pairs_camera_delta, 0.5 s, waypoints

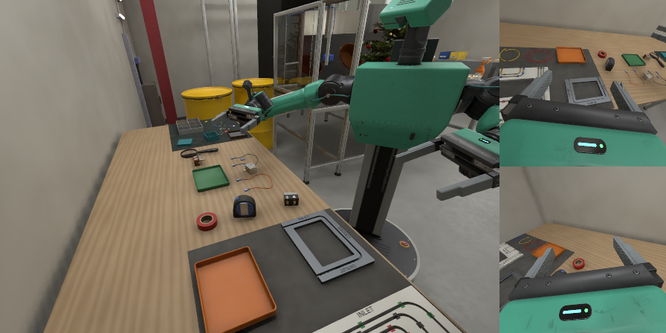R -69 -132 725, -55 52 -65, -83 -29 47, 110. L 328 14 427, -91 37 20, -3 -52 86, 110. Camera 479, -4 -87 -48

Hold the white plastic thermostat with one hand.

R: position x=+23 y=+54 z=+83 rotation rx=+14.6 ry=+28.4 rz=-19.0 | L: position x=+0 y=+0 z=+0 rotation rx=+0.0 ry=+0.0 rz=+0.1
